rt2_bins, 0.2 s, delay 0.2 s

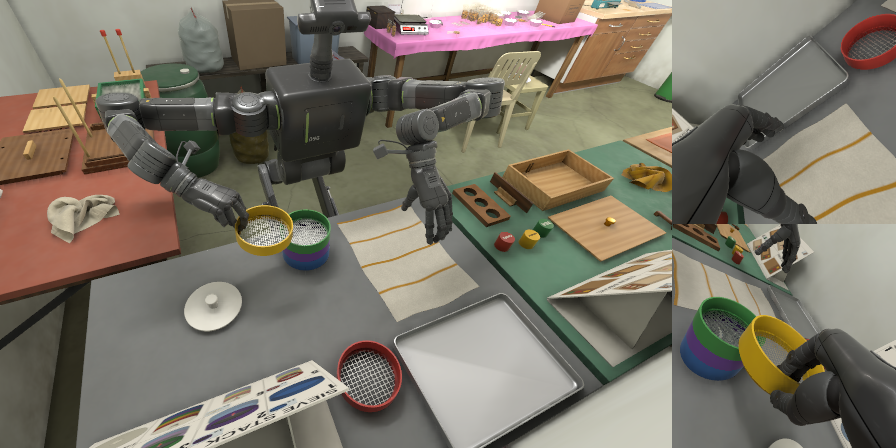R 367 -346 160, 19 24 -95, 59 75 31, 0, tips 15 39 124, 24 53 125, 7 54 125, -10 42 56, -22 42 51. L 540 52 179, 0 0 -100, -100 0 0, 96, tips 15 12 123, 21 -106 124, 4 -106 125, -13 -107 122, -28 -104 102. Base. Camera 952 -387 736, -62 32 -72, 41 91 5

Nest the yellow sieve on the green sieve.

0 131 148 127 129 128 158 255 128 128 128 128 128 128 128 128 128 128 128 128 128 128 128 128 128 128 128 128 128 0 128 128 128 128 128 128 128 128 128 128 128 128 128 128 128 128 128 128
